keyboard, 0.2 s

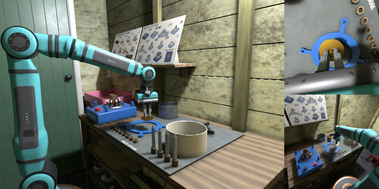R 17 291 954, 0 100 -1, -97 0 -26, 13. Camera 391, -1 18 98, 100 4 0

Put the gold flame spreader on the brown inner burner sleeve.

> a26 r14 w37 x4
